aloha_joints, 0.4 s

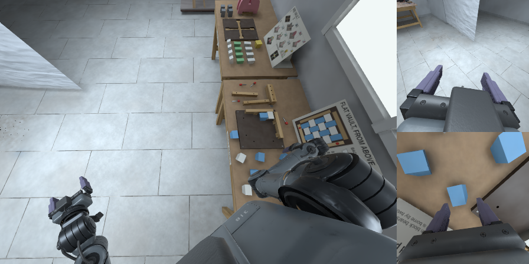R joints 1 -4 96 94 10 -90 -32, -3 -612 81, 1 0 -100, 96 29 1, 63. L joints -21 25 5 130 10 -50 13, 484 392 356, 86 25 -44, 20 -97 -17, 94. Torso joints 579. Base. Head -36 69. Camera 205 -33 926, 29 -21 -93, -59 -81 0
[-0.374, 0.429, 0.086, 2.268, 0.173, -0.880, 0.219, 1.00, 0.018, -0.067, 1.668, 1.640, 0.169, -1.570, -0.565, 0.67, 0.579, 0.000, 0.000, 0.000, -0.632, 1.200]

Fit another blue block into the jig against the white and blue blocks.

[-0.374, 0.429, 0.086, 2.269, 0.175, -0.880, 0.218, 1.00, 0.015, -0.076, 1.710, 1.613, 0.142, -1.532, -0.606, 0.67, 0.579, 0.000, 0.000, 0.000, -0.632, 1.200]
